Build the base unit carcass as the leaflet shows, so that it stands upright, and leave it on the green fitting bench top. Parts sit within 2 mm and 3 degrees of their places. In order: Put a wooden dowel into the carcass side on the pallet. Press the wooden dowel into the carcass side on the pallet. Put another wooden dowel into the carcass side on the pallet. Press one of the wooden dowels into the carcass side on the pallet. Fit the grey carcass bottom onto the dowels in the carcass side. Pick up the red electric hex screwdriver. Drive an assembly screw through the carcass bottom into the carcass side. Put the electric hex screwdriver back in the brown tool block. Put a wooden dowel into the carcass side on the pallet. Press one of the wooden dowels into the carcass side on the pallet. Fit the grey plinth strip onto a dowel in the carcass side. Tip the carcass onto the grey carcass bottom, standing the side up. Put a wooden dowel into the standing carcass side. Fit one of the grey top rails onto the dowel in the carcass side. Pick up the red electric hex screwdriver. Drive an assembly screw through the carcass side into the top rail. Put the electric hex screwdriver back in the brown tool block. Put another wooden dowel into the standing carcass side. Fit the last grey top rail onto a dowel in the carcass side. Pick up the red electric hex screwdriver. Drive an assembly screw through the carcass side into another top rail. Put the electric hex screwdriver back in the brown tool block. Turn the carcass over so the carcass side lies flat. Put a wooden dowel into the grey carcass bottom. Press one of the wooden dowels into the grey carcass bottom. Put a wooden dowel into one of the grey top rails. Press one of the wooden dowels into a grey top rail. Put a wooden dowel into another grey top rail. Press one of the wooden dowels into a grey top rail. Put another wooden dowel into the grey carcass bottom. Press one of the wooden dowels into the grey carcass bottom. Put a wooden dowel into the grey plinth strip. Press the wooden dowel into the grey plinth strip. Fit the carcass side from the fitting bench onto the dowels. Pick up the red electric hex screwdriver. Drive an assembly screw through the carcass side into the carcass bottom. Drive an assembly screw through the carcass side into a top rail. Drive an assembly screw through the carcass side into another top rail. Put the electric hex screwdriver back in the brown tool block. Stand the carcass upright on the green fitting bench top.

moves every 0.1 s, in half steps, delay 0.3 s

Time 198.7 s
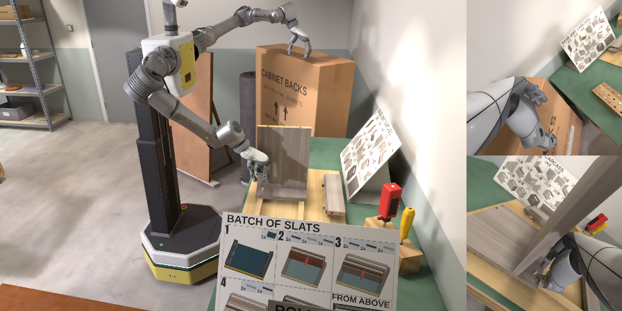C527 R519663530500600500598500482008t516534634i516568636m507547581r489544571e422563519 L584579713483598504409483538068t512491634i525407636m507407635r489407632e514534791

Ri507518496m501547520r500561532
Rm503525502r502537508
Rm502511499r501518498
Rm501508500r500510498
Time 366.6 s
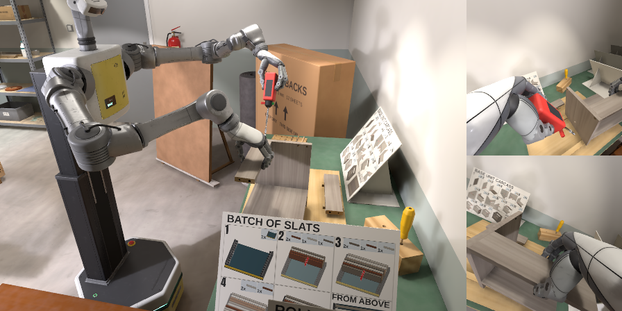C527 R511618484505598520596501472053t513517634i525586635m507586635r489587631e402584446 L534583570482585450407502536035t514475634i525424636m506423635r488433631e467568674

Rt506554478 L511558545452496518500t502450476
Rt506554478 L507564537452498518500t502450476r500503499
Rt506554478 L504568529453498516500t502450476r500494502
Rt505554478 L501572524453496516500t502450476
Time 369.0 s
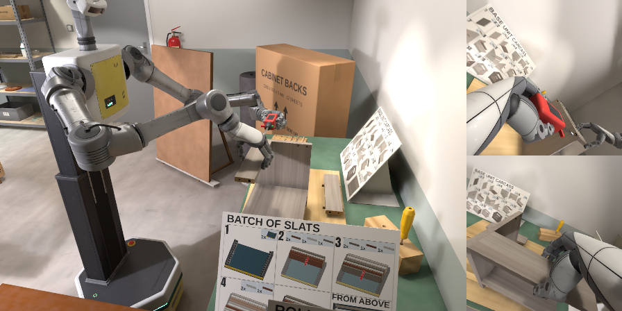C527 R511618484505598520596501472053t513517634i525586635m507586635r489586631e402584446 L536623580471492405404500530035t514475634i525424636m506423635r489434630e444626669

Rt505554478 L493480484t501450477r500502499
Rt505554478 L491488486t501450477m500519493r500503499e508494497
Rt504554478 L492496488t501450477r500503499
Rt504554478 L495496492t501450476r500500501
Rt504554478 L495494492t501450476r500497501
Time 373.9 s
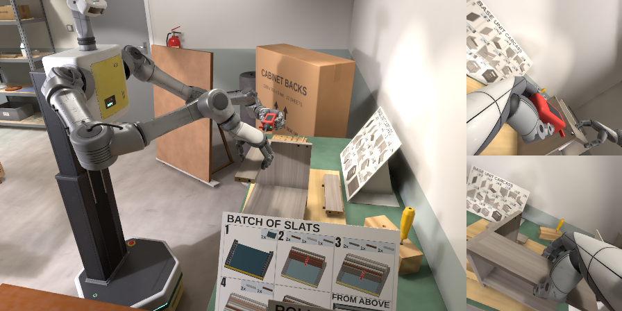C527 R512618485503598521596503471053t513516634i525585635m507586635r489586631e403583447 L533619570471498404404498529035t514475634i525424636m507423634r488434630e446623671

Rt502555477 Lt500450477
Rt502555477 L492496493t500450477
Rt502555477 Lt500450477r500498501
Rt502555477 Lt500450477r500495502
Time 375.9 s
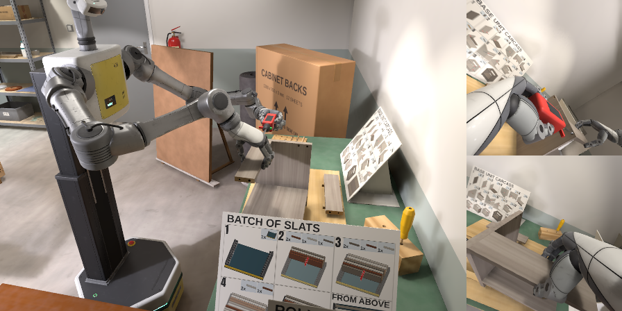C527 R512618485504598520596502472053t513516634i525585635m507586635r489586632e403583447 L533619569471498404404498529035t514475634i526424636m507423634r488432631e446623671

Rt501555478 Lt500450476
Rt501555478 Lt500450476r500502500
Rt501555477 Lt500450477
Rt501555477r501492499 Lt500450477i496531488r500500501
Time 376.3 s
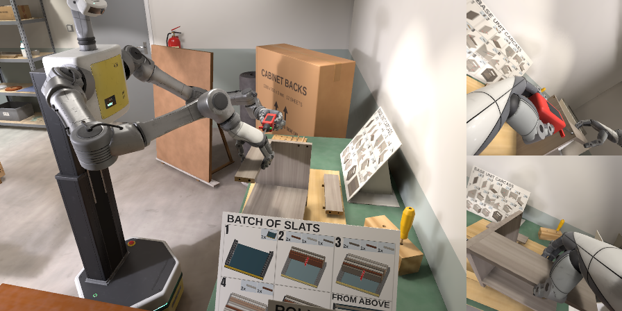C527 R512618485504598520596502472053t513516634i525585635m507586635r489586632e403583447 L533619568471498404404498529035t514475634i526424636m507423634r489433630e446623670

Rt501555478 Lt500450476r500496501
Rt501555478 Lt500450477i497532488r500495501
Rt501555478 L492494493t500451477i499534487
Rt501555478 L491494490t499451477r500497500
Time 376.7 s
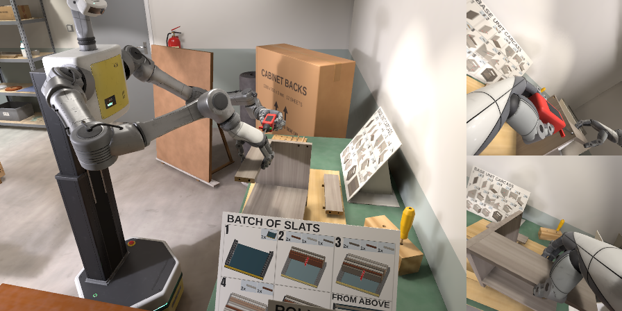C527 R512618485504598520596502471053t513516634i525585635m507586635r489586632e403583447 L532619568471498404404498529035t515474634i523423636m506423634r488434631e446623670

R499496508t501555478 L491494490t499451477i498533488r500501500
Rt501555477 L492494488t499451477i497531488r500507498
R498496510t501555477m500482496 L492494488t499451477
R498496510502500505500t501555477 Lt499451477r500499500
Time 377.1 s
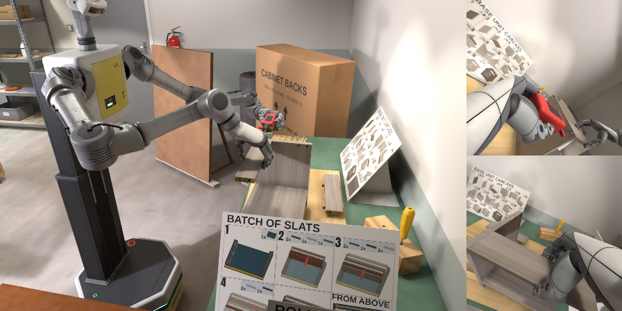C527 R512618485504598520596502471053t513516634i525585635m507585635r489586632e403583447 L532619568471498404404498529035t514474634i526423636m507423634r488431631e446623670

Rt501555477 L490494487t499451477i495530489r500494502
Rt501555477i498469492 Lt499450477
R498496510503498503500t501555477 Lt500450477r500499500
Rt501555477r500492499 Lt500451476i496531488r500502499
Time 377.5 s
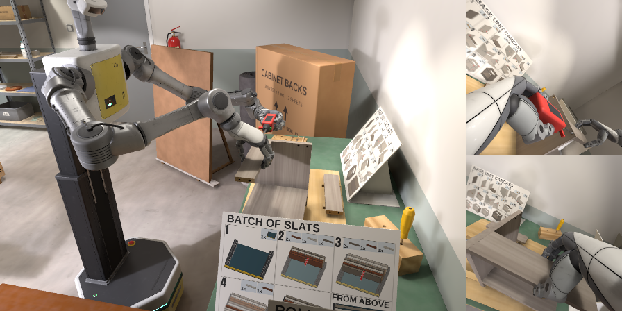C527 R512618485503598520596503471053t513516634i525585635m507586635r489586632e403583447 L532619568472498404404498529035t514475634i527424636m507423634r488433630e446623670

Rt501555477 Lt500451476
Rt501555477 Lt500451477r500503499
Rt501555477 Lt499451477
Rt501555477 Lt499451477i497532488r500501500
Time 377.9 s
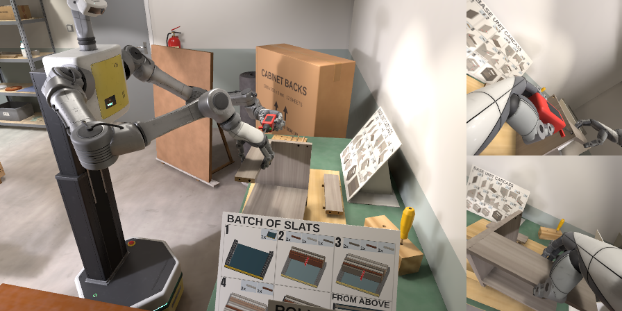C527 R512618485503598520596503471053t513516634i525585635m507586635r489586632e403583447 L532619568472498404404498529035t514475633i525423636m506423634r488432631e446623670

Rt501555477 Lt499451477r500499501
Rt501555477 Lt499451477r500497501
Rt501555477 Lt499450477i495530489
Rt501555477 Lt499450477
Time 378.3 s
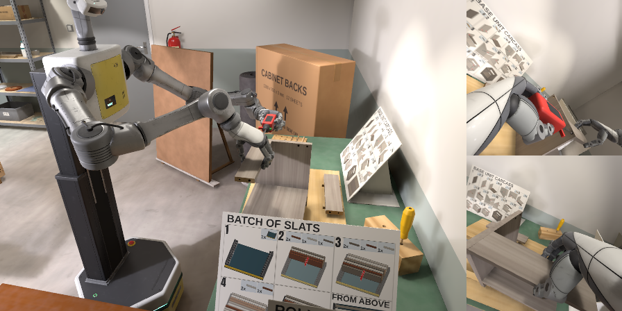C527 R512618485503598520596503471053t513516634i525585635m507586635r489586632e403583447 L532619567472498404404498529035t514475633i528424636m507423634r488434630e447623670

Rt501555477 Lt500450477r500502499
Rt501555477 Lt500451477i495531488r500503499
R498496510502498505500t501555477 L491494490t500451477r500503499
Rt501555477 L492494488t500451477i496532488
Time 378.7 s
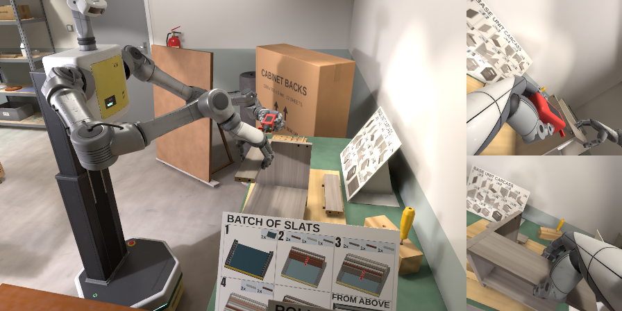C527 R512618485503598520596503471053t513516634i525585635m507586635r489586632e403583447 L532619567472498404404498529035t514475634i527423636m506423634r488432631e447623670

Rt501555477 Lt499451477i498534487r501499500
R498496510504498506500t501555477 Lt499451477
Rt501555477 L489494489t499451477
R500496511t501555477 Lt499451477r501501500
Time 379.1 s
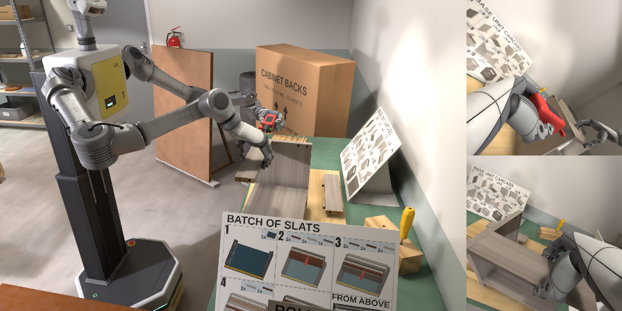C527 R512618485503598520596503471053t513516634i525585635m507586635r489586632e404583447 L532619567472497404404498528035t515474633i522423636m505423634r488434630e447623670

R500496511502498507500t501555477 L492496488t499451477
R498496510t501556477 L492496488t499451477
Rt501556477 Lt499451477r500498501
R498496510t501556477 Lt498451477
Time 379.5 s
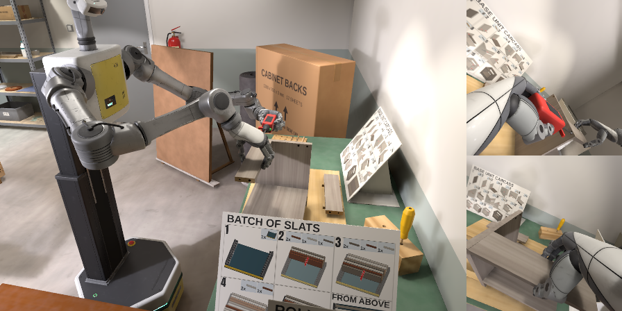C527 R512618485502598521596504471053t513516634i525585635m507585635r489586631e404583447 L532619567472497404404498528035t515474633i523423636m505423634r488433630e447623670

Rt501556477 Lt498451477r500497501
Rt501556477 Lt498451477
Rt501556477 Lt498451477
Rt501556477 Lt498451477
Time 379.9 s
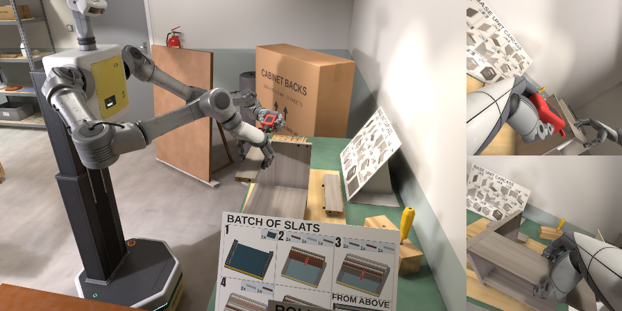C527 R512618485502598520596504472053t513515634i525585635m507585635r489586631e404583447 L532619566472497404404497528035t515474633i523423636m505423634r488433631e447623670

Rt501556477 Lt498451477
Rt501556477 Lt498451477r501498500
Rt501556477 Lt498451477
Rt501556477 Lt498451477r501499500
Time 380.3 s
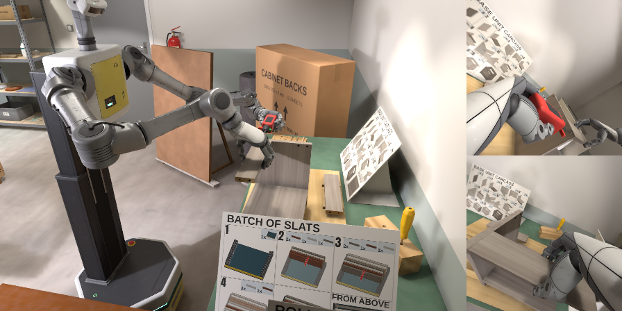C527 R512618485502598521596504472053t513515634i525585635m507585635r489586631e404583447 L532619566472498404404497529035t515474633i523423636m505423634r488433631e447623670

Rt501556477 L492494488t498451477r501502500
R498496512t501556477 L490494487t498451477
R499496513t501556477 L490494487t498451477r501500500
Rt501556477 L489494485t498451477r500496501
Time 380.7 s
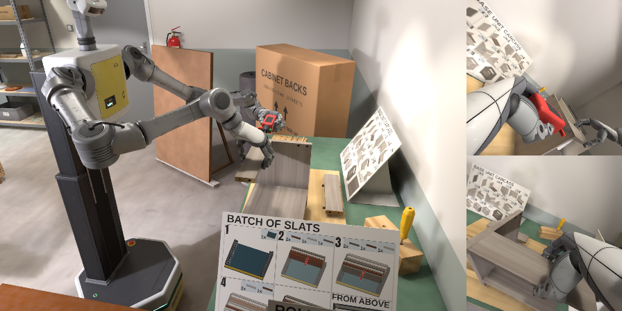C527 R512618485501598520596505471053t513515634i525585635m507585635r489586631e404583447 L532619566472497404404497528035t515474633i523423636m505423634r488433631e447623670

Rt501556477 Lt498451477
Rt501556477 L491492486t507449475m501517495r501500500
Rt501556477 L491492486t507450475
Rt501556477 L489492485t507450475
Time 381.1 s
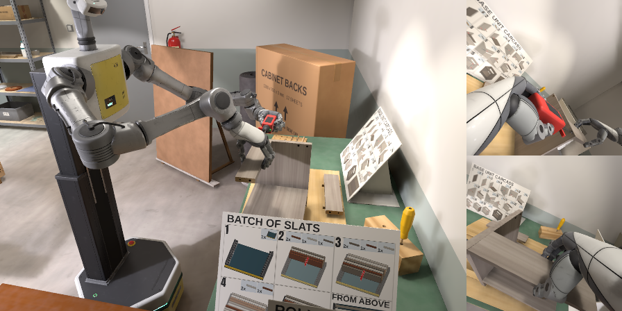C527 R512618485501598520596504471053t513515634i525584635m507585635r489586631e404583447 L532620566472498404404497528035t515474633i523422636m505423634r488432631e447623670

Rt501556477 L489494485t507450475m500518494
Rt501556477 L489494485t507451476
Rt501556477 L489492485t506451476
Rt501556477 L489492485t506451476
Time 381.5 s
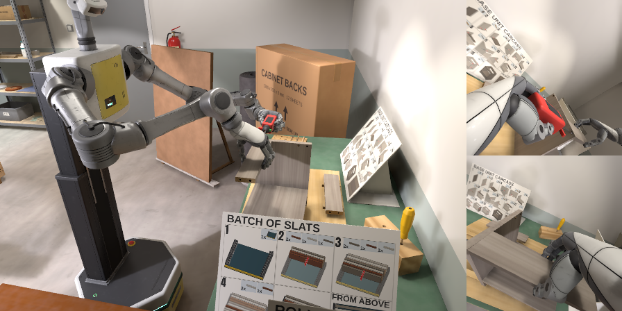C527 R512618485501598520596504472053t513515634i525584635m507585635r489586631e404583447 L532620565472498404404497528035t515473633i523422636m506423635r488432631e447623670

Rt501556477 L489492485t506451476
Rt501556477 L489492485t506451476
Rt501556477 L489492485t506451476
Rt501556477 L489492483t506451476
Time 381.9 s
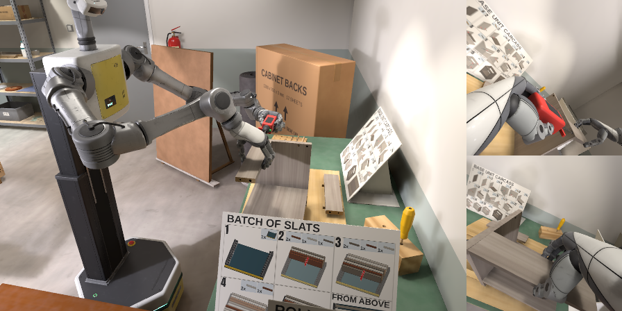C527 R512618485501598520596504472053t513515634i525584635m507585635r489586631e404583447 L532620565472498404404497528035t515473633i523422636m505423635r488433631e447623670

Rt501556477 Lt506451476
Rt501556477 Lt507451475
Rt501556477 L487492484t507451475
Rt501556477 Lt507451475
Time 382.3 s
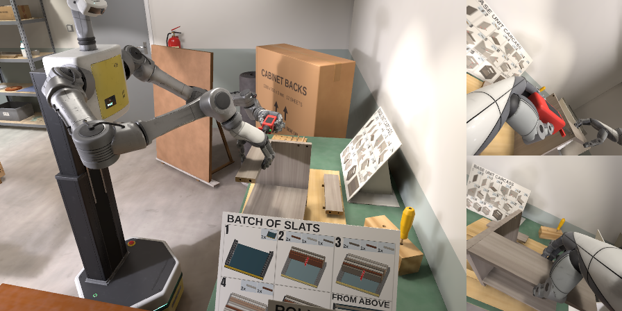C527 R512618485501598520596505472053t513516634i525584635m507585635r489586631e404583447 L532620565472498404404497528035t515473633i523422636m505423635r488433631e447622669

Rt501556477 L489492485t506451476
Rt501556477 L489492485t506451476
Rt501556477 L489492485t506451476
Rt501556477 L489492485t506451476
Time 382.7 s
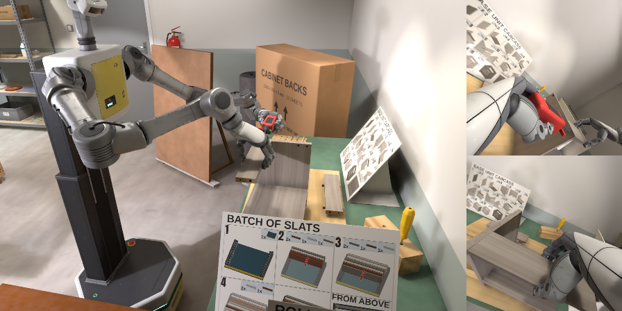C527 R512618485501598520596505471053t513515634i525584635m507585635r489586631e404583447 L531619564472498404404496528035t515473633i523421636m505422635r488432631e447622669

Rt501556477 L489492485t506451476
Rt501556477 L487492484t506451476
Rt501556477 L487492484t506451476
Rt501556477m499482496 Lt506451476m501518494
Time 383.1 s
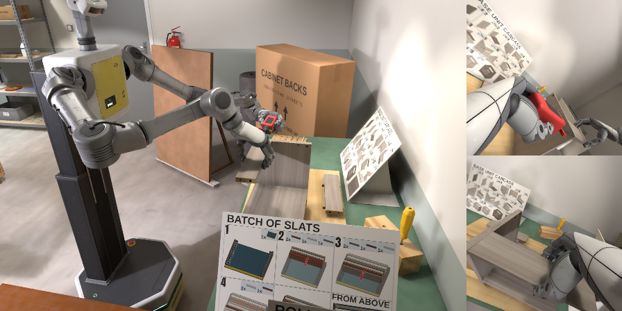C527 R512618485501598521596505471054t513515634i525584635m507586635r489586632e405582448 L531620564472498404404496528035t515473633i523421636m505422635r488432631e447622669

Rt501556477 L489494483t507451476r501502499
Rt501556477 Lt507451476
Rt501556477 L488492482t506451476
Rt501556477 Lt506451476r501502499
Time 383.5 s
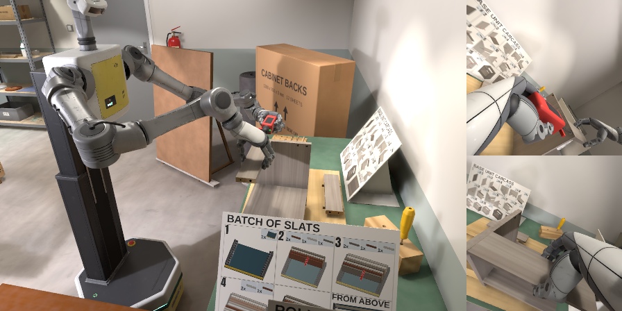C527 R512618485501598520596505471054t513515634i525584635m507586635r489586632e405582448 L531620564472498404404497528035t515473633i523421636m505422635r488432631e447623669

R496498511t501556477 L489492485t506451476
R496498509t501556477 L488494487t506451476r501504499
Rt501556477 Lt506451476
R498496510503500503500t501556477 Lt506451476
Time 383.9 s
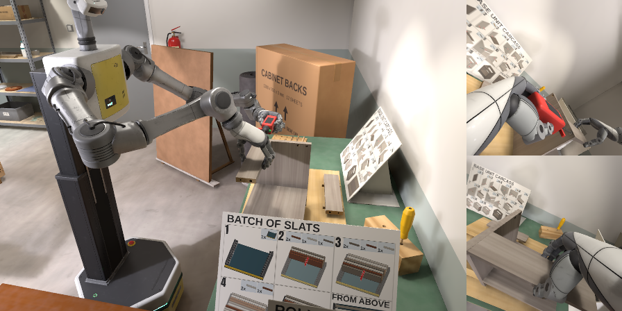C527 R512618485501598520596505472053t513516634i525585635m507586635r489586632e404582447 L531619564472498404404497528035t515473633i523421636m506422635r488432630e447623669

Rt501556477 Lt506451476r500502499
Rt501556477 L491492486t506451476r500501500
Rt501556477 Lt506451476r501500500
Rt501556477 L489492485t506451476
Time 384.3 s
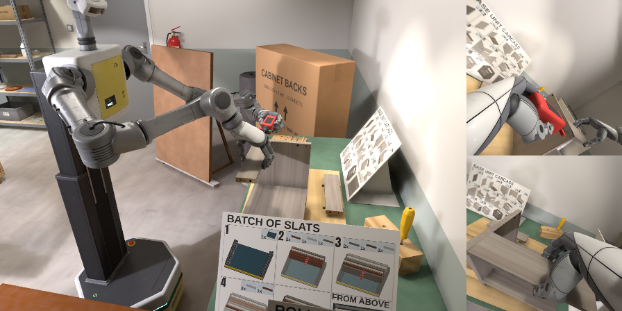C527 R512618485501598521596505471054t513515634i525584635m507586635r489586632e404582447 L531620564472497404404497528035t515473633i523421636m505422635r488433630e447623669

Rt501556477 Lt506451476
Rt501556477 L489494485t506451476r501502499
Rt501556477 L489494483t506451476
Rt501556477 Lt506451476
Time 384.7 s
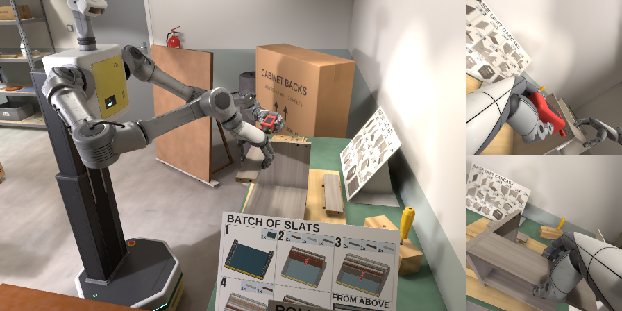C527 R512618485501598521596505471054t513515634i525584635m507586635r489586632e404582447 L531619564472498404404498528035t515473633i523421636m506422635r488432631e447623669

Rt501556477 Lt506451476r501502500
Rt501556477i498470493 Lt506451476
Rt501556477 Lt506451476
Rt500556477 L489492483t506451476r501497501
